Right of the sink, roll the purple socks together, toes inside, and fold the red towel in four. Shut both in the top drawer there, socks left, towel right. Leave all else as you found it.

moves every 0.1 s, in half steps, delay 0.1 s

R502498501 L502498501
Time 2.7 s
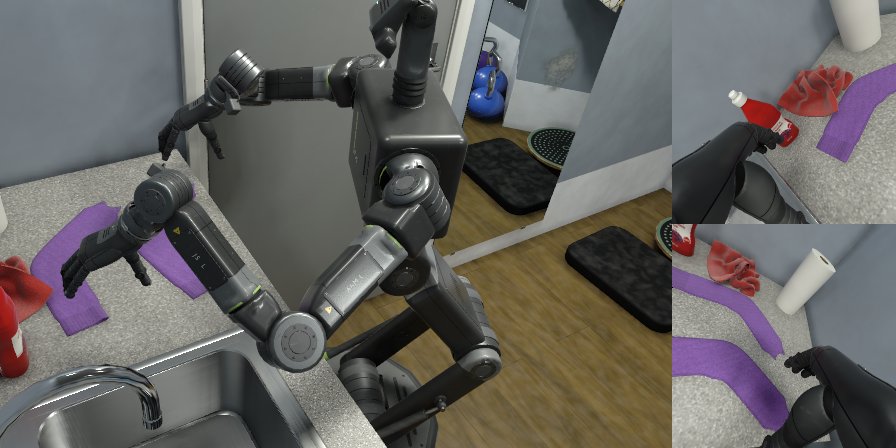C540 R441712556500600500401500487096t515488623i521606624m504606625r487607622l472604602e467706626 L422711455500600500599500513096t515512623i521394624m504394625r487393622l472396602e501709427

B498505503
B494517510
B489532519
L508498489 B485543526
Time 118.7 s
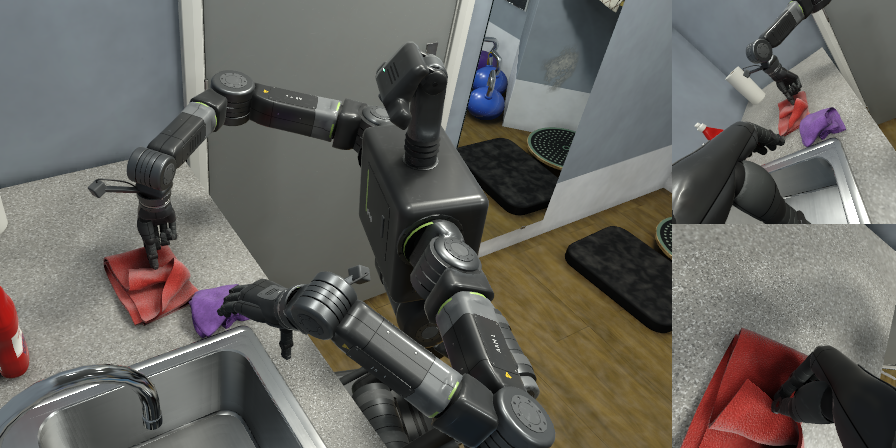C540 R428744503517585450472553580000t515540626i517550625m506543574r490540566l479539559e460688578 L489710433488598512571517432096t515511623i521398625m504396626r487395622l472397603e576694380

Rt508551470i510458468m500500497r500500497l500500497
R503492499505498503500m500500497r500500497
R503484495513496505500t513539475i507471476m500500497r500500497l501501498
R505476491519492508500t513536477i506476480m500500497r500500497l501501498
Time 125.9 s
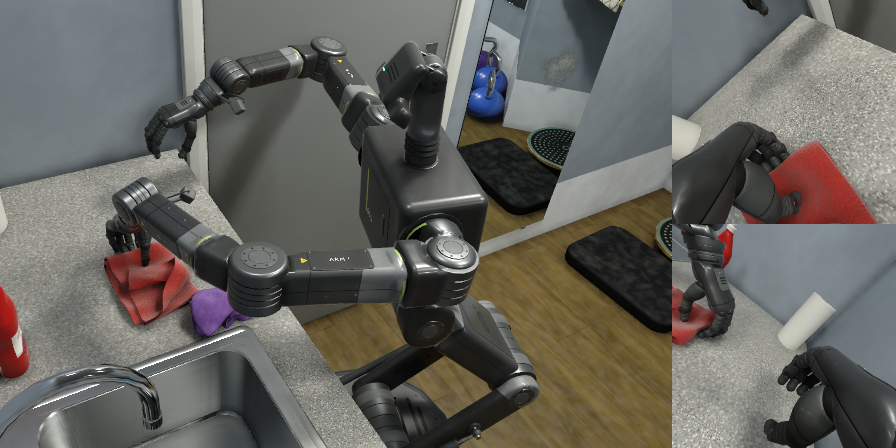C540 R425723571474595484418469451043t515515625i521573626m504573625r487575622l473576609e511694647 L420748512505599491552489415035t514480624i521430625m504430625r488430622l472427609e486694444

Rt500502500i500502500 L506516489t501496500i500505500m500505500r500506500l500505500
L506516489i500505500m500505500r500506500l500505500
Ri500501500 L506516489t501497501i500505500m500505500r500506500l500505500
L507516488i500505500m500505500r500506500l500506500
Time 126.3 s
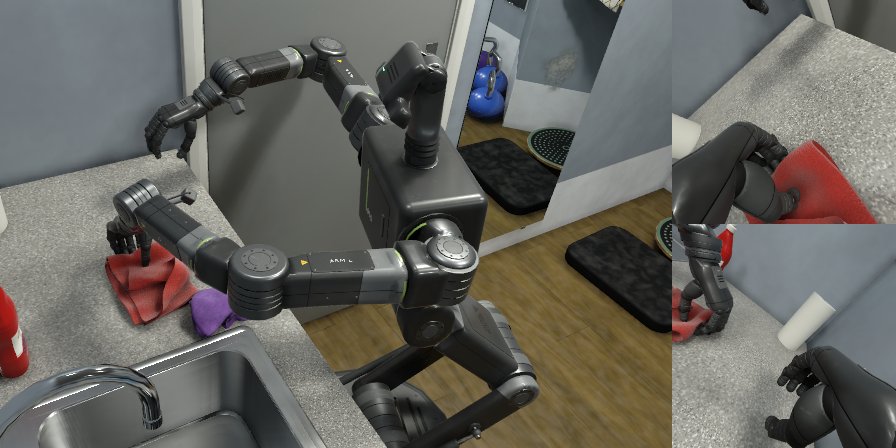C540 R425723572474595484418469451039t515519624i521573625m504573625r487574622l473576609e511694647 L420748511505599491551490415025t514476624i521436625m504436625r488437622l472434609e486694442

L507516488t501497501i500506500m500505500r500506500l501506500
L507518488t501496501i500506500m500506500r500506499l501506500
L507518488t501496500i500507499m500506499r500507499l500506500
L507518488t501500500i500509499m500507499r500507499l500505500e502502492
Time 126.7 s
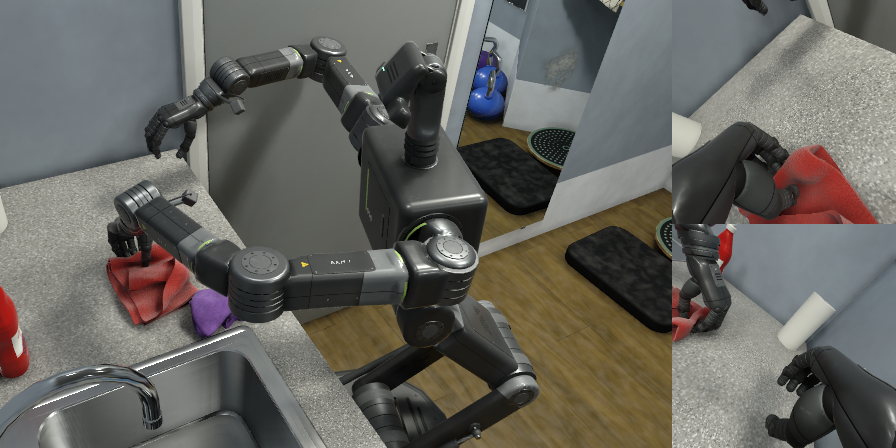C540 R424723572474595484418469451038t515520624i521573625m504573625r487574622l473576609e511694647 L421748510505599491551490415018t514472624i521439626m504440626r487443622l473441609e487694441

L508520486i500504499m500508499r500506499l500505500
L508520486r500507499l500506500
Lm500508499l500505500
L506518489t502483496i499513496m501506496r501503500l500502500
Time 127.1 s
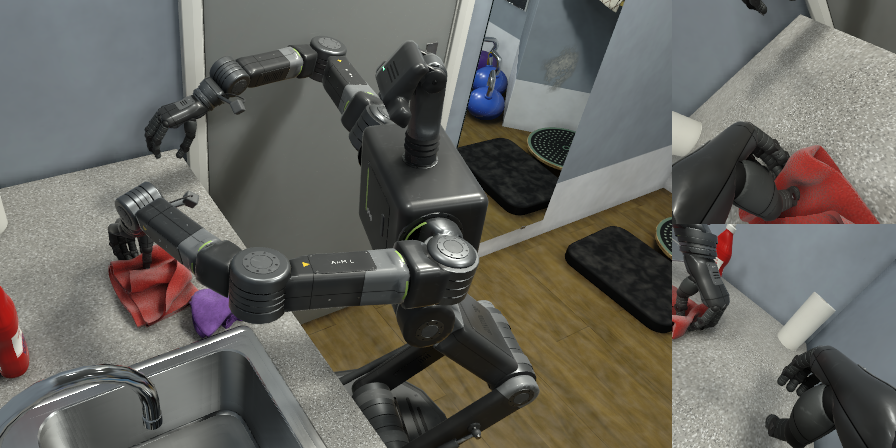C540 R424723572474595484418469451038t515520624i521573625m504573625r487574622l473576609e511694647 L421748509505600491552490415017t514474624i522441626m504444627r487448622l472447610e487693439

L505514491t504466488i498521492m501510494
L505508491t507453477i498528487m501514491r501502499
L504500493l500501500
L506480494503500499500t505459478i500525487m501514493r500503499
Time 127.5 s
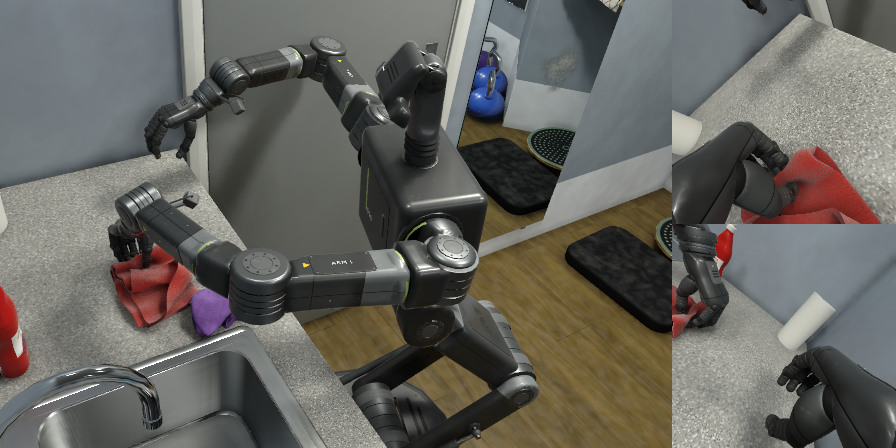C540 R424723571474595484418469451038t515520624i521573625m504573625r487574622l473576609e511694646 L422747508505599491552490415006t516468623i519447625m504446625r487450623l472450610e487693439

L507460490505498503500t505459478i499526487
L509434487508496507500t505459478m503514494
L513414484510496507500i498528487m504514494e514460469
L515404481509496505500t505458477m503515493e518454471
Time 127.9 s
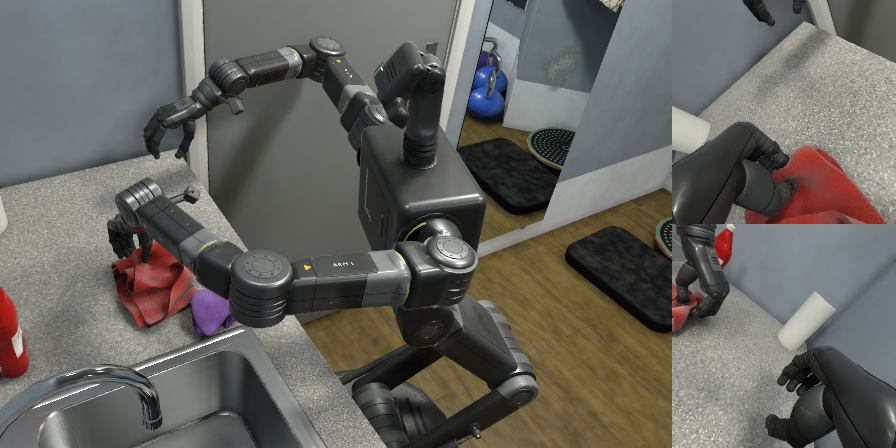C540 R424723571474595484418470451038t515520624i521573625m504573625r487574622l473576609e511694646 L422740507504600494553493415004t517466623i521447626m503448625r487452622l472451610e489690435

L518402476509496505500i497529486m500516492e522452468
L521402470505494503500t504456476i497529485m502516492
L522402464504492502500t505455475m504516492
L525400461503490499500t505454475
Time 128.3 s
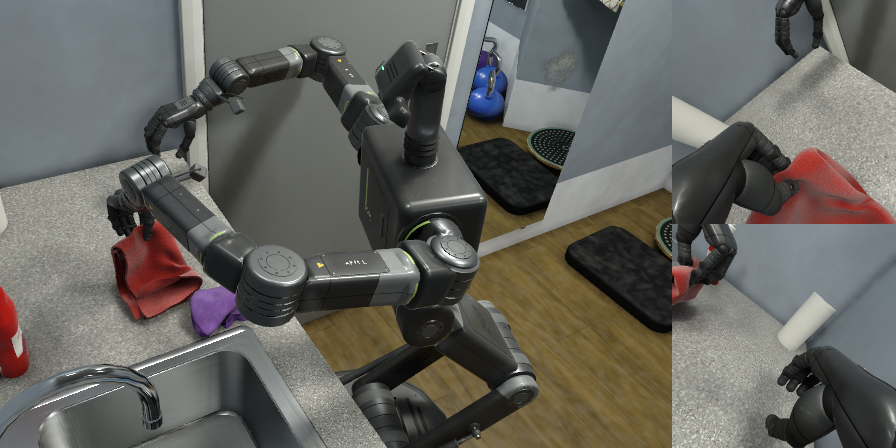C540 R424722571474595484418469451038t515520624i521573625m504573625r487574622l473576609e511693647 L425721502500600500556500417003t517467624i521448626m502450626r487453622l472451610e493680428

R502498496 L527402458501490498500
R512498477501498503500 L532406454500490500500i496529484m503516491e533454472
R524500452 L537418449500490500500e538456468
R536500426499496502500 L544436440498488499500e543466459
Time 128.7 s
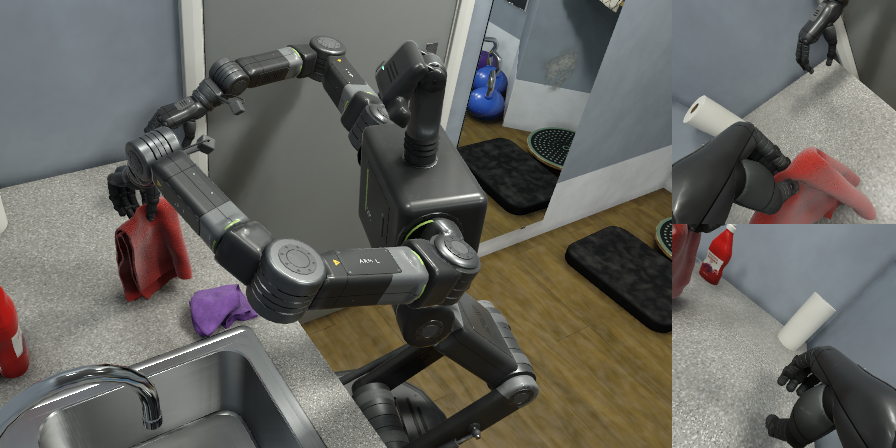C540 R425723570474595484419469451038t515520624i521573625m504573625r487574622l473576609e511694646 L430702494500600501561501421003t517467624i521448626m503449626r487453622l472451610e499671422

R542500409498496504500 L550450434500486500500m502517491e550472450
R547504400498494504500 L555464428500484500500e557482442
R550504400498494504500 L557470429500484500500
R552504396496494503500e437474457 L559474429499484497500
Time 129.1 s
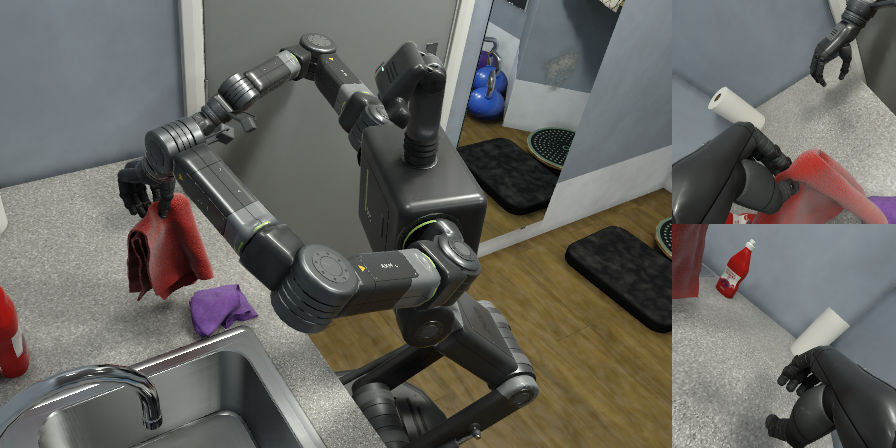C540 R432723553472594483421467449038t515520624i521573625m504573625r487574622l473576609e503691643 L439691481500600501569501427003t517467624i522448626m504449627r487453622l472451610e509665412

R549504397496496503500e430470448 L557474433499486497500
R548502399498496504500e425472441 L550476441500488500500
R546502402498496504500e425474432 L541482449500490500500
R541502415496496503500 L525488470500492500500
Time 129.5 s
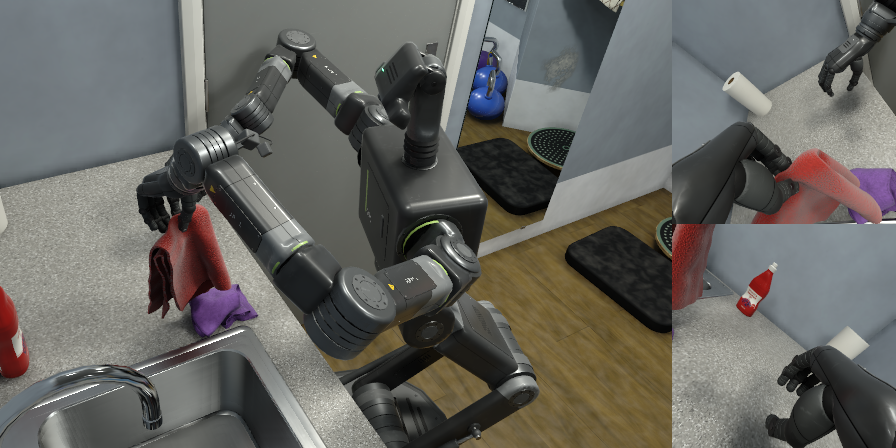C540 R442725532471594480423465447038t515520624i521573625m504573625r487574622l473576609e489685633 L450686468500600500576500435003t517467624i522448626m504449627r487453622l472451610e521665401

R533504431497496501500 L511496488
R519500460
hold
hold
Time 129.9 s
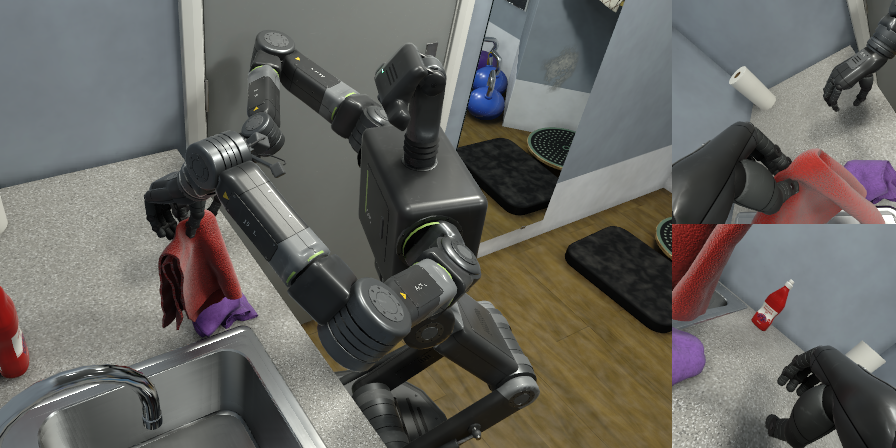C540 R448725518470593478425463445038t515520624i521573625m504573625r487574622l473576609e478682621 L453685464500600501578500437003t517467624i522448626m504449627r487453622l472451610e525665399

hold
hold
hold
hold
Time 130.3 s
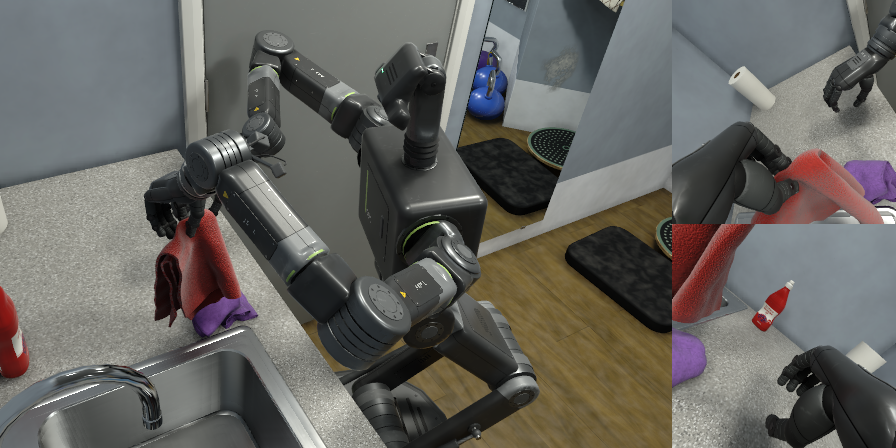C540 R448725518470593478425463445038t515520624i521573625m504573625r487574622l473576609e478682621 L453685464500600500578500437003t517467624i522448626m504449627r487453622l472451610e525665399

hold
hold
R502498501
hold
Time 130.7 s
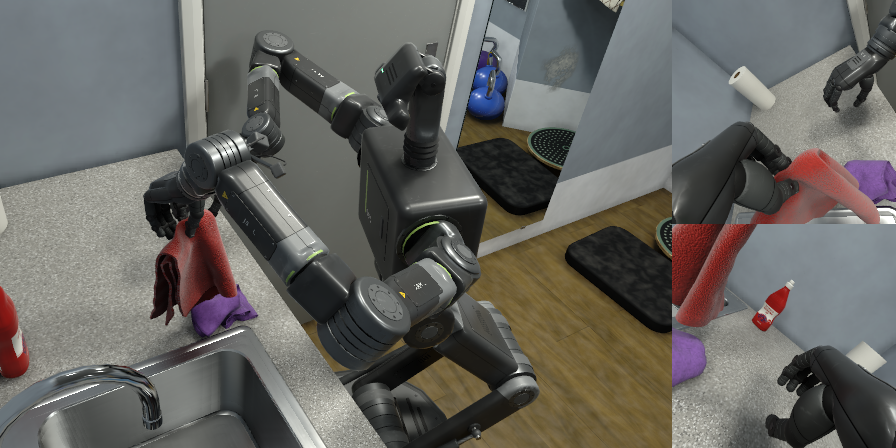C540 R448725518470593478425463445038t515520624i521573625m504573625r487574622l473576609e478682621 L453685464500600500578500437003t517467624i522448626m504449627r487453622l472451610e525665399

hold
hold
hold
hold
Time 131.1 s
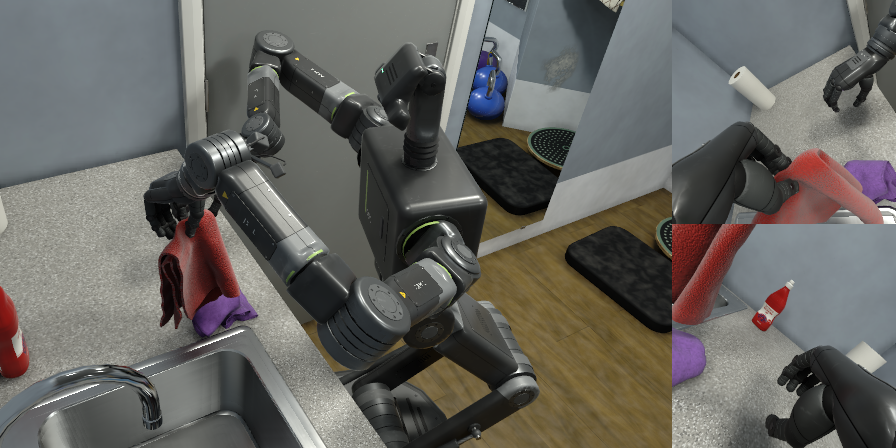C540 R448725518470593478425463445038t515520624i521573625m504573625r487574622l473576609e478682621 L453685464500600500578500437003t517467624i522448626m504449627r487453622l472451610e525665399

hold
hold
hold
hold
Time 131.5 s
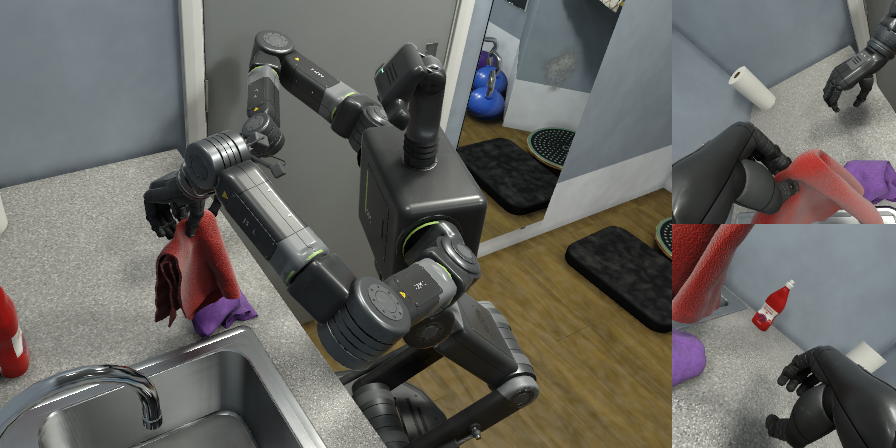C540 R448725518470593478425463445038t515520624i521573625m504573625r487574622l473576609e478682621 L453685464500600500578500437003t517467624i522448626m504449627r487453622l472451610e525665399

hold
hold
hold
hold
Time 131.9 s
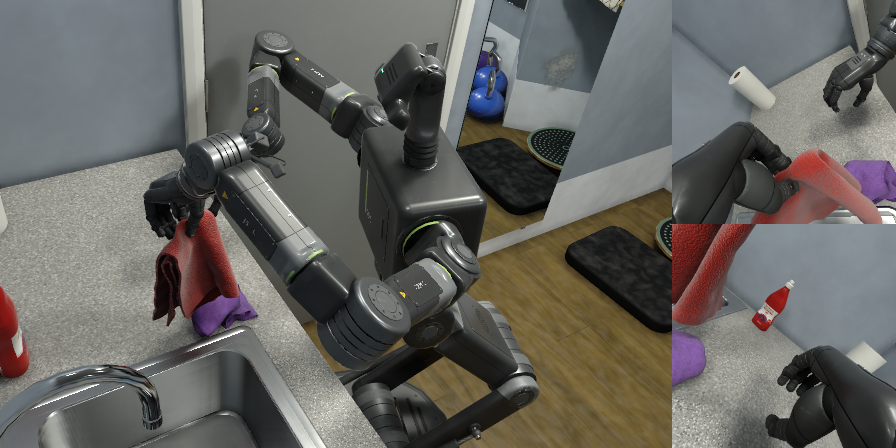C540 R448725518470593478425463445038t515520624i521573625m504573625r487574622l473576609e478682621 L453685464500600500578500437003t517467624i522448626m504449627r487453622l472451610e525665399

hold
hold
hold
hold
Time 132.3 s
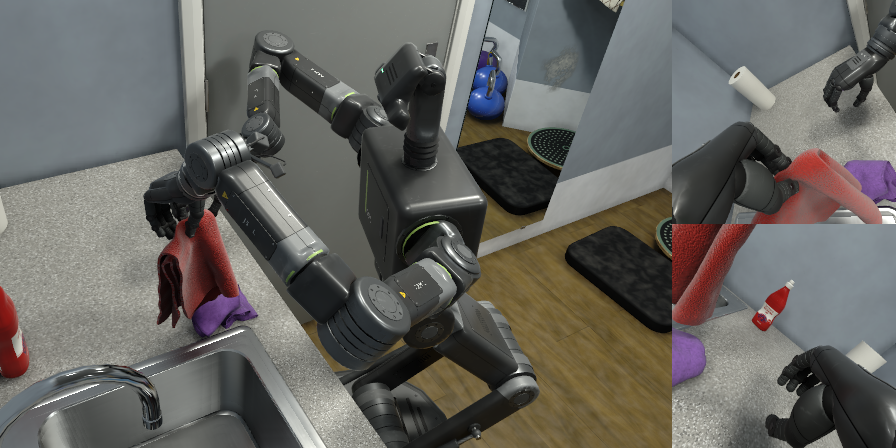C540 R448725518470593478425463445038t515520624i521573625m504573625r487574622l473576609e478682621 L453685464500600500578500437003t517467624i522448626m504449627r487453622l472451610e525665399

hold
hold
hold
hold
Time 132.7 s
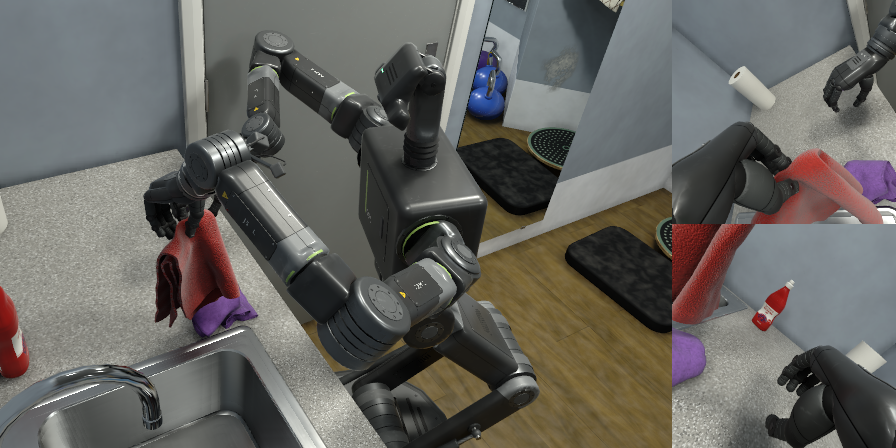C540 R448725518470593478425463445038t515520624i521573625m504573625r487574622l473576609e478682621 L453685464500600500578500437003t517467624i522448626m504449627r487453622l472451610e525665399

hold
hold
hold
hold
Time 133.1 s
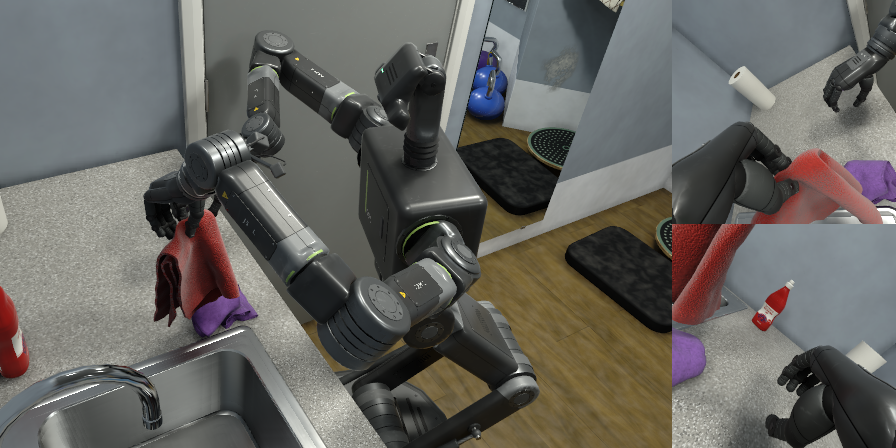C540 R448725518470593478425463445038t515520624i521573625m504573625r487574622l473576609e478682621 L453685464500600500578500437003t517467624i522448626m504449627r487453622l472451610e525665399

hold
hold
hold
hold
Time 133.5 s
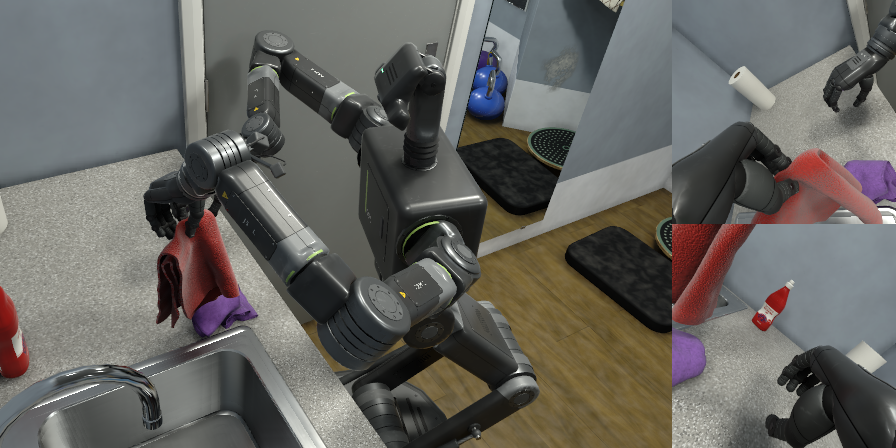C540 R448725518470593478425463445038t515520624i521573625m504573625r487574622l473576609e478682621 L453685464500600500578500437003t517467624i522448626m504449627r487453622l472451610e525665399

B496498492
B489495477
B481492459
B474489444
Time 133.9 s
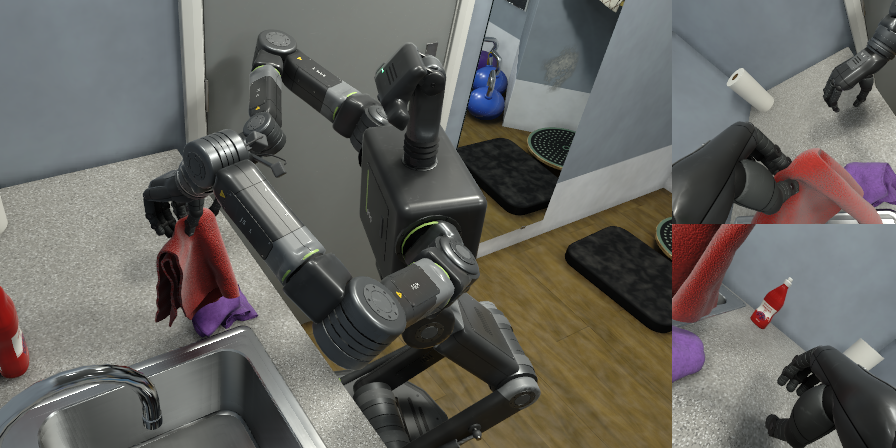C540 R449726521470593479423463447038t515520624i521573625m504573625r487574622l473576609e483682625 L453686467500600501576500435003t517467624i522448626m504449627r487453622l472451610e523665401

B469487434
B466486430
B468486433
B471488438
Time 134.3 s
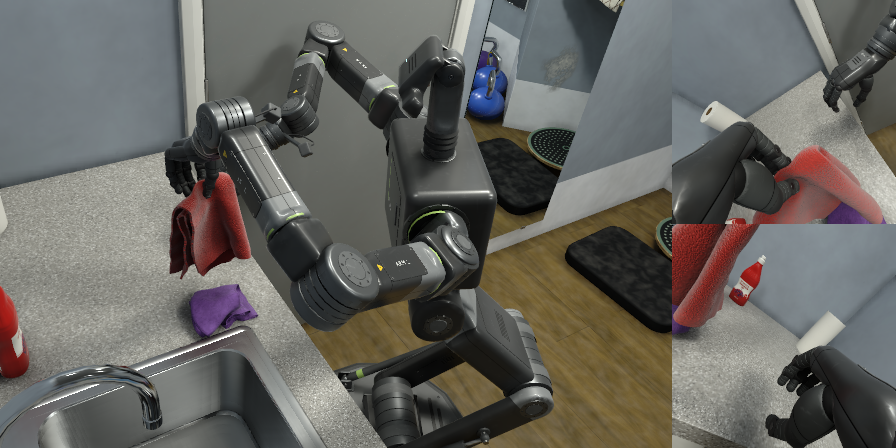C540 R463725549466593484416463461038t515520624i521573625m504573625r487574622l473576609e514682644 L458685495500600500564500423003t517467624i522448626m504449627r487453622l472451610e514665416

B477490449
B485494467
B493497484
hold
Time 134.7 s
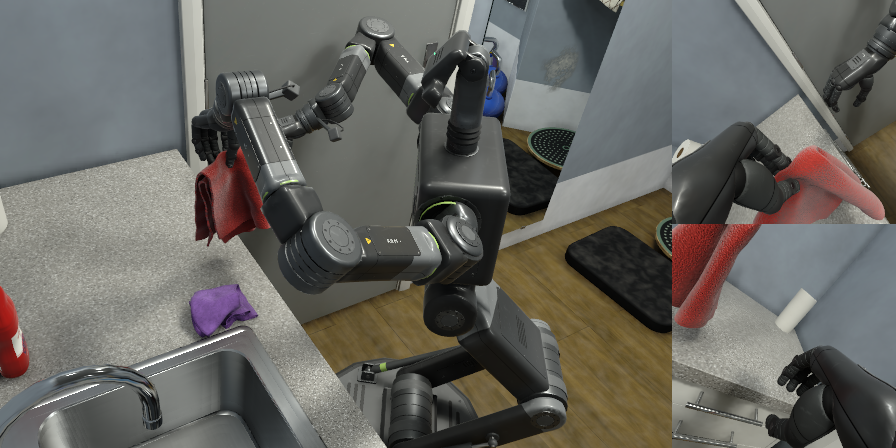C540 R478725570464593489411463474038t515520624i521573625m504573625r487574622l473576609e541682656 L464685517500600500552500414003t518467624i522448626m504449627r487453622l472451610e508665431

Lt504454474
hold
hold
hold
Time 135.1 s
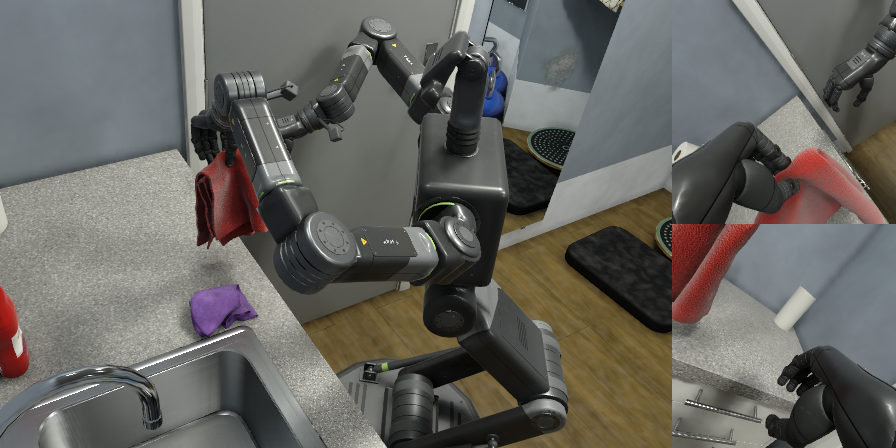C540 R477726570465593490411463475038t515520624i521573625m504573625r487574622l473576609e542682656 L463685517500600500551500414003t518467624i522448626m504449627r487453622l472451610e508665431

hold
hold
hold
hold
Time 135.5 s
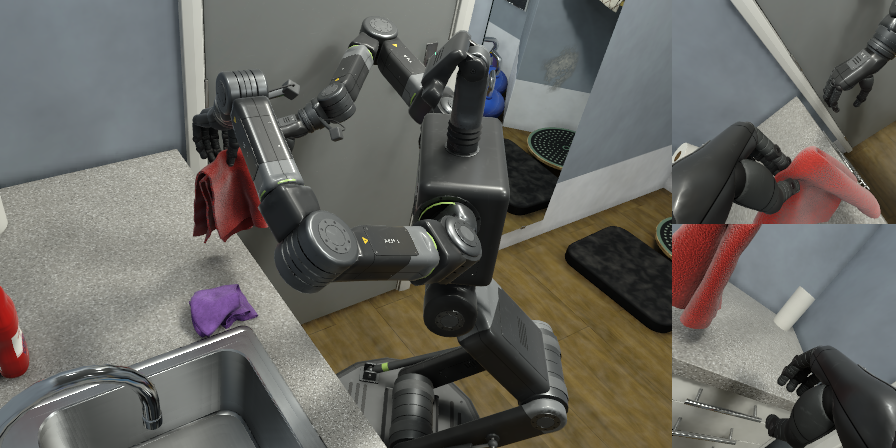C540 R478725570464593490411463475038t515520624i521573625m504573625r487574622l473576609e543682656 L464685518500600500551500414003t518467624i522448626m504449627r487453622l472451610e508665432

hold
L504496500
hold
hold
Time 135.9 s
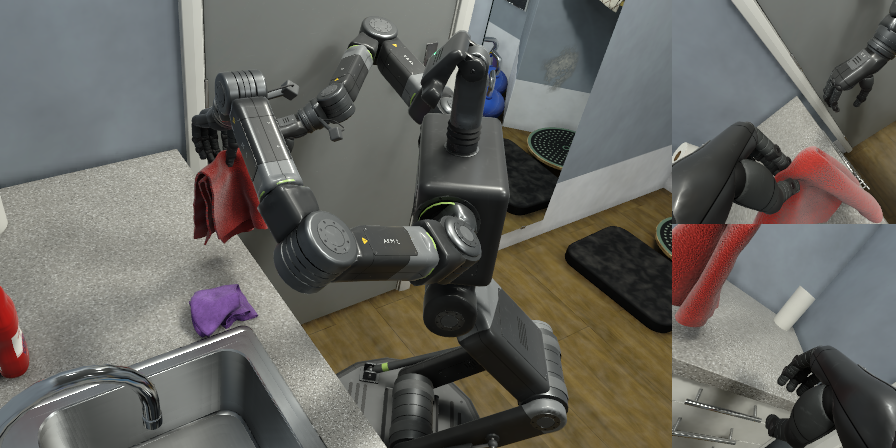C540 R478725570464593490411463475038t515520624i521573625m504573625r487574622l473576609e543682656 L464685518500600500551500414003t518467624i522448626m504449627r487453622l472451610e508665432

hold
hold
hold
L503498499
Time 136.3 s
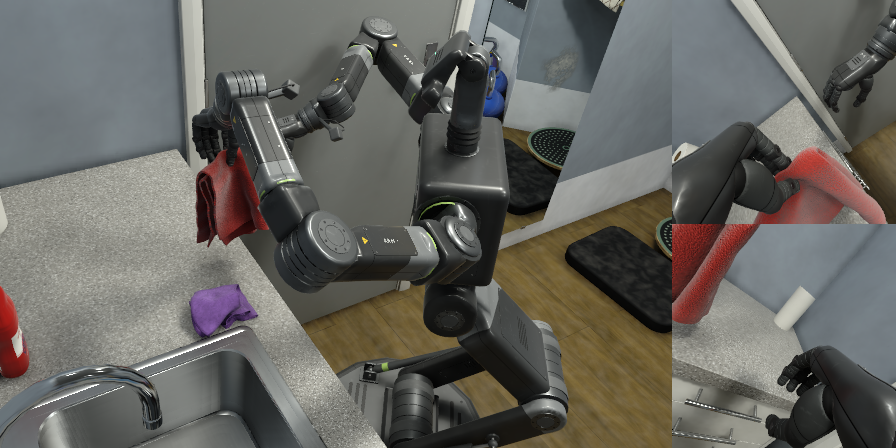C540 R478725570464593490411463475038t515520624i521573625m504573625r487574622l473576609e543682656 L464685518500600500551500414003t518467624i522448626m504449627r487453622l472451610e508665432

hold
hold
hold
hold
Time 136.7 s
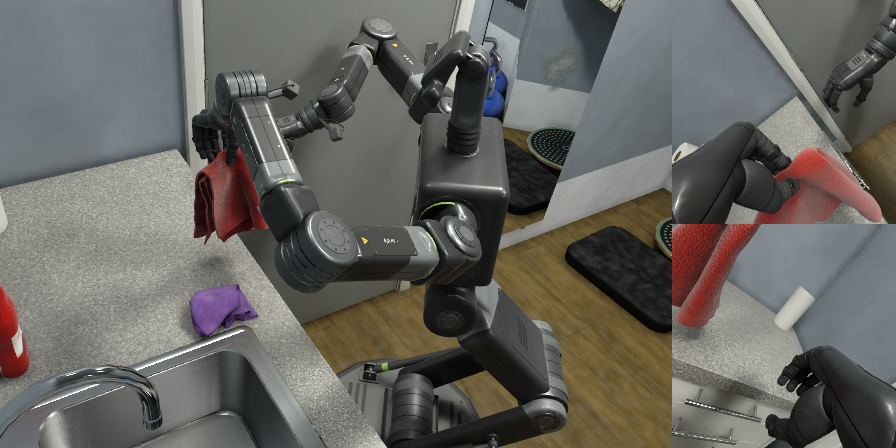C540 R478725570464593490411463475038t515520624i521573625m504573625r487574622l473576609e543682656 L464685518500600500551500414003t518467624i522448626m504449627r487453622l472451610e508665432

hold
hold
hold
hold
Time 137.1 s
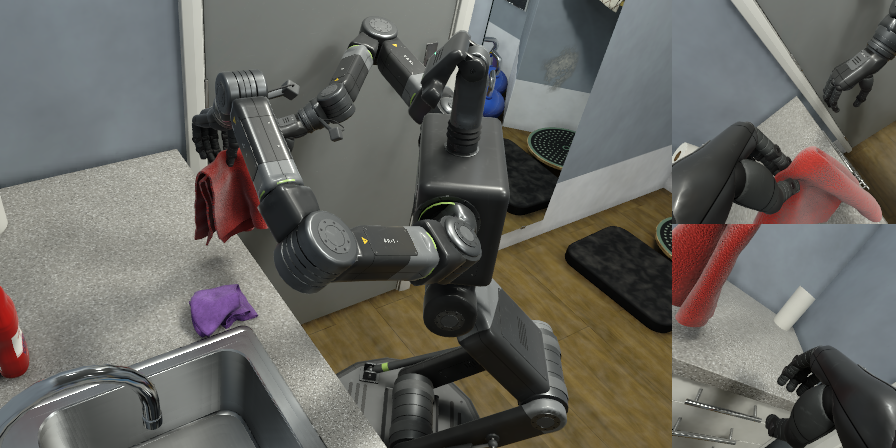C540 R478725570464593490411463475038t515520624i521573625m504573625r487574622l473576609e543682656 L464685518500600500551500414003t518467624i522448626m504449627r487453622l472451610e508665432

hold
hold
hold
hold
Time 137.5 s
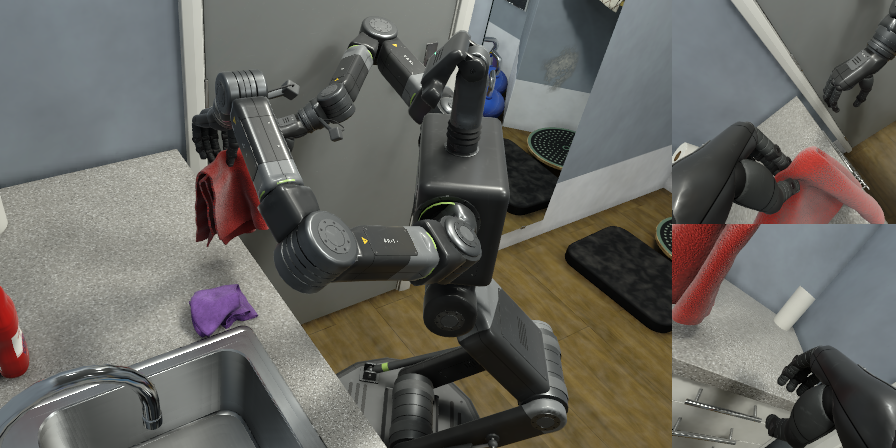C540 R478725570464593490411463475038t515520624i521573625m504573625r487574622l473576609e543682656 L464685518500600500551500414003t518467624i522448626m504449627r487453622l472451610e508665432

hold
hold
hold
hold
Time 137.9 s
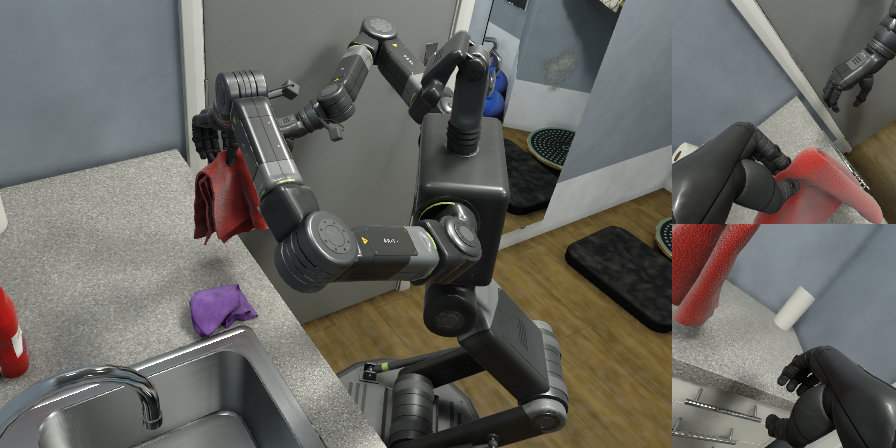C540 R478725570464593490411463475038t515520624i521573625m504573625r487574622l473576609e543682656 L464685518500600500551500414003t518467624i522448626m504449627r487453622l472451610e508665432

hold
hold
hold
hold
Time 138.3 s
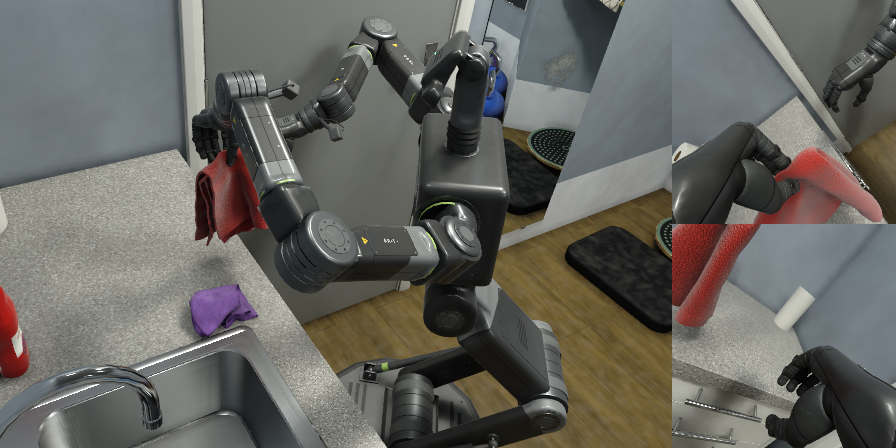C540 R478725570464593490411463475038t515520624i521573625m504573625r487574622l473576609e543682656 L464685518500600500551500414003t518467624i522448626m504449627r487453622l472451610e508665432

hold
hold
hold
hold
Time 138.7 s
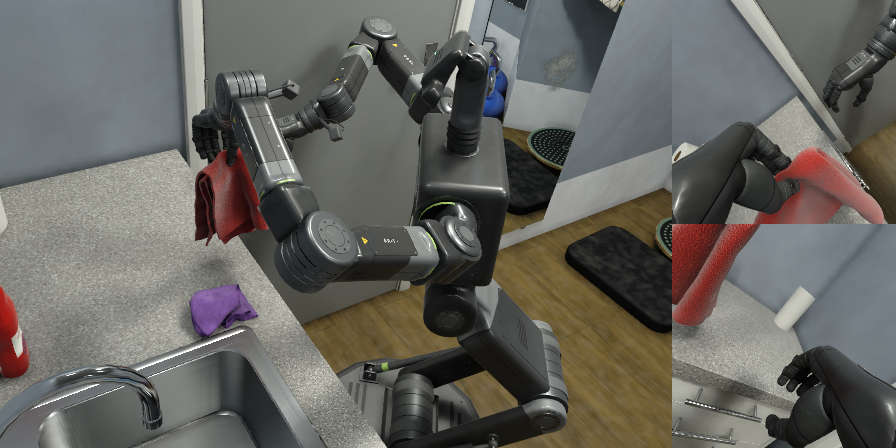C540 R478725570464593490411463475038t515520624i521573625m504573625r487574622l473576609e543682656 L464685518500600500551500414003t518467624i522448626m504449627r487453622l472451610e508665432

hold
hold
hold
hold
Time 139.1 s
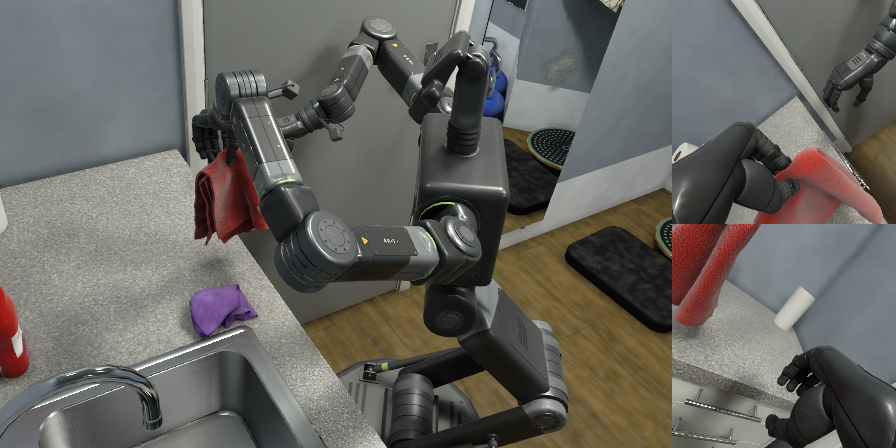C540 R478725570464593490411463475038t515520624i521573625m504573625r487574622l473576609e543682656 L464685518500600500551500414003t518467624i522448626m504449627r487453622l472451610e508665432

hold
hold
hold
hold
hold
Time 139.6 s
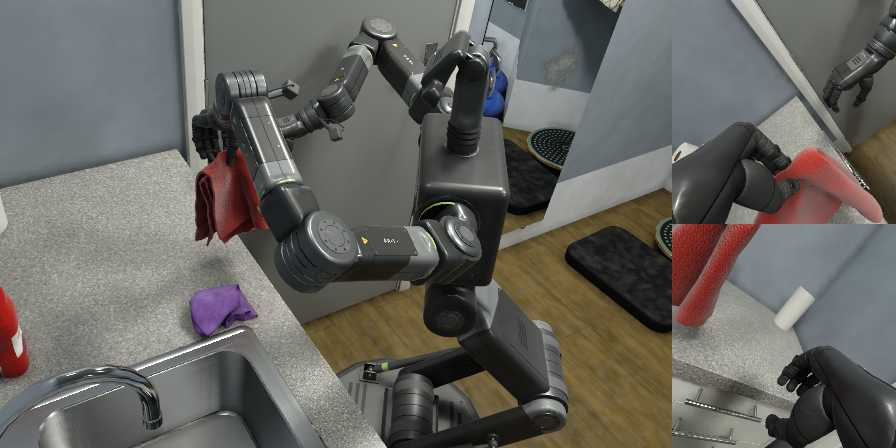C540 R478725570464593490411463475038t515520624i521573625m504573625r487574622l473576609e543682656 L464685518500600500551500414003t518467624i522448626m504449627r487453622l472451610e508665432

hold
hold
hold
hold
hold
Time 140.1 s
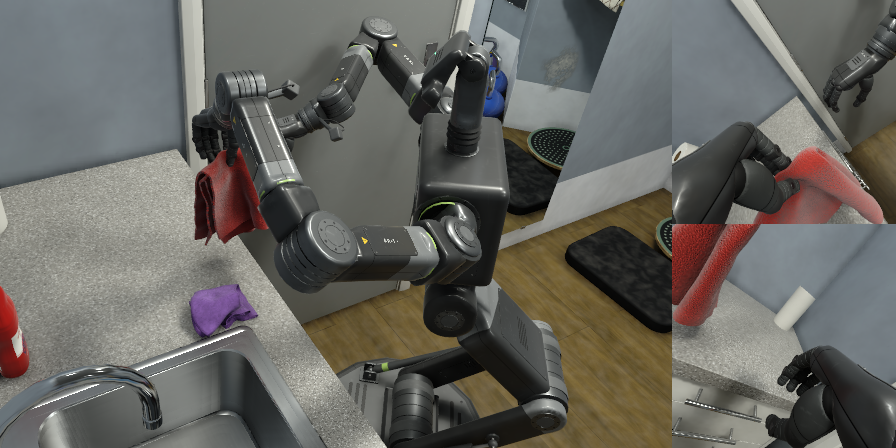C540 R478725570464593490411463475038t515520624i521573625m504573625r487574622l473576609e543682656 L464685518500600500551500414003t518467624i522448626m504449627r487453622l472451610e508665432

hold
hold
R499524502497496510500
R498550504491494520500
R497576505487490529500
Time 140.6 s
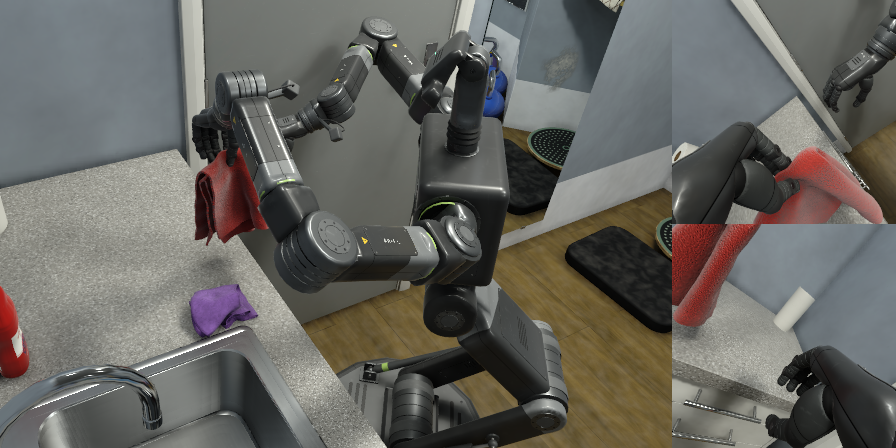C540 R477727570462592489412461474038t515520624i521573625m504573625r487574622l473576609e543684657 L464685517500600500551500414003t518467624i522448626m504449627r487453622l472451610e508665432

R494584506486488534500
R494592506485488535500e534600516
R494588506485488535500e534590509
R495586504485488535500
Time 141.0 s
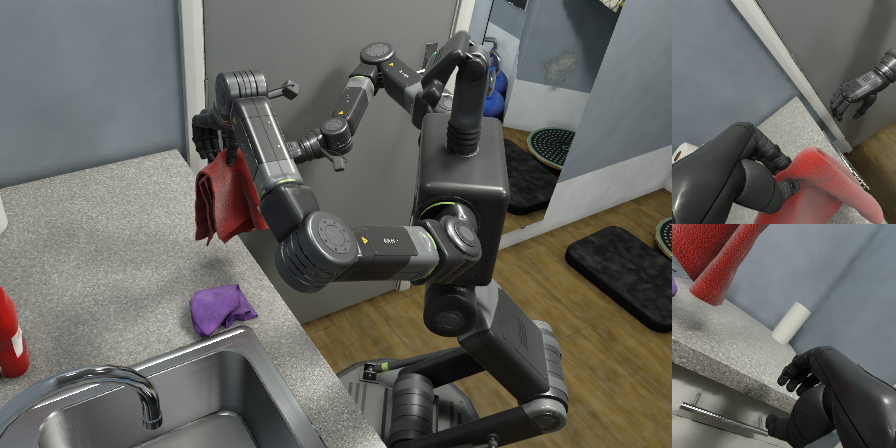C540 R475743571445580478424440473038t515520624i521573625m504573625r487574622l473576609e548704661 L464685518500600500551500414003t518467624i522448626m504449627r487453622l472451610e508665431

R494586503488488535500
R490584501488488535500
R481586497485488535500
R474586488483488536500
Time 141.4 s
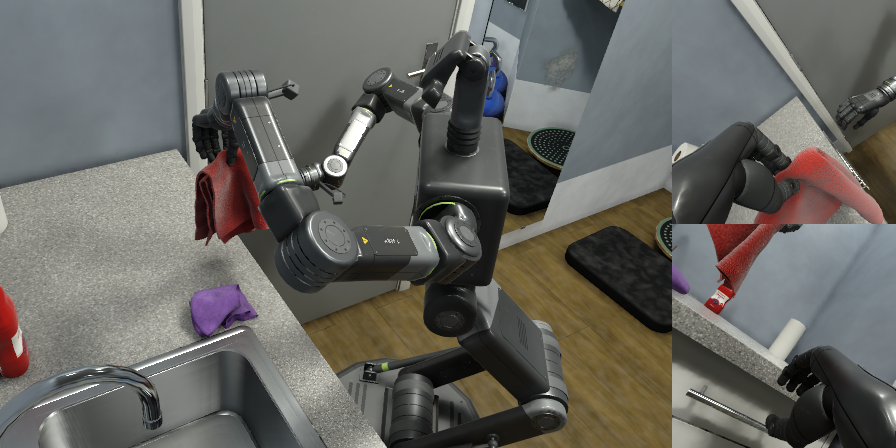C540 R472761572430563466443422474038t515520624i521573625m504573625r487574622l473576609e554721660 L464685518500600500551500414003t518467624i522448626m504449627r487453622l472451610e508665431

R466574479484488534500
R459558471487490529500
R455540469489494521500
R455526469492496514500e452532446
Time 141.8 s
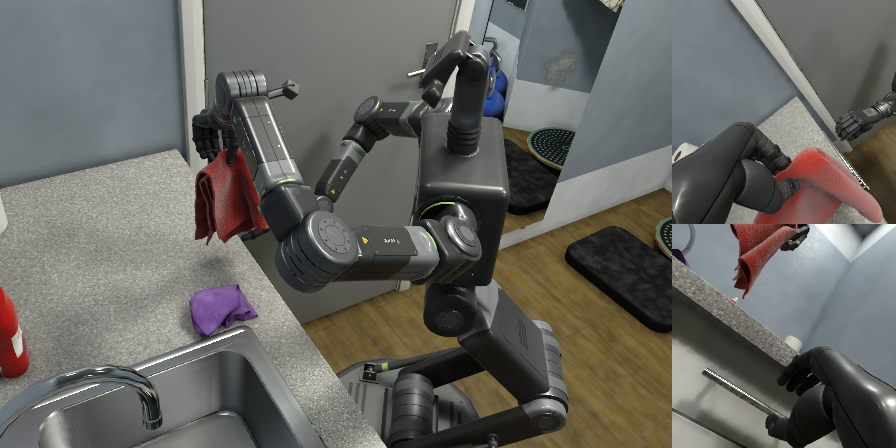C540 R465776568421541454465409479038t515520624i521573625m504573625r487574622l473576609e548738650 L464685518500600500551500414003t518467624i522448626m504449627r487453622l472451610e508665432

R456514472496498507500
R457504474
R462502477
R469498481t500501500i500498500m500499500r500497500l500499500
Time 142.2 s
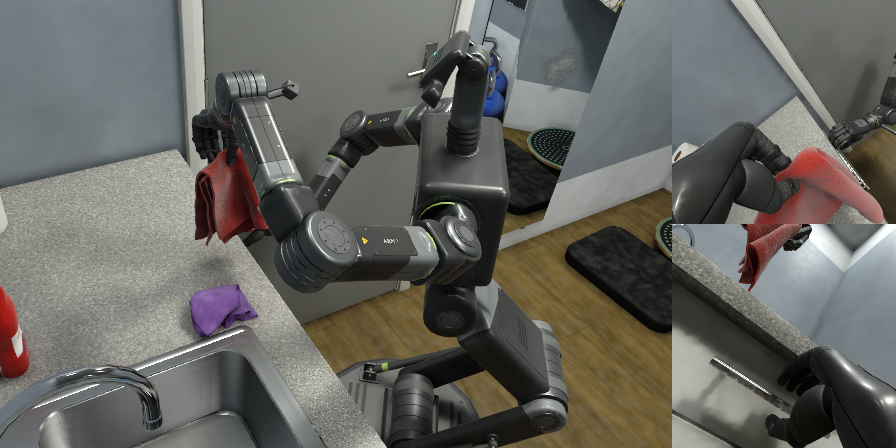C540 R456780562420534451471406482038t515520624i521573625m504573625r487574622l473576609e540743640 L464685518500600500551500414003t518467624i522448626m504449627r487453622l472451610e508665432

R483498489t500505500i500495500m500495500r500494500l500495500
R493498496i500495500
Ri500495500m500495500r500494500l500495500
Rt500504500i500495500m500495500r500494500l500495500
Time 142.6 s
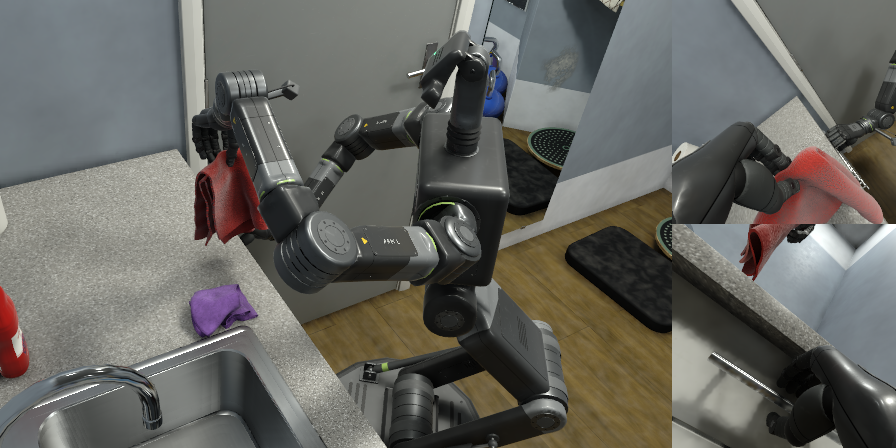C540 R451780559420534451471406482031t515524624i521569625m504569625r487569622l473572609e537744637 L464685517500600500551500414003t518467624i522448626m504449627r487453622l472451610e508665431

Ri500495500m500495500r500494500l500495500
Rt499504500i500495500m500495500r500494500l500495500
Rt499504500i500495500m500495500r500494500l500495500
Rt500504500i500495500m500495500r500494500l500495500
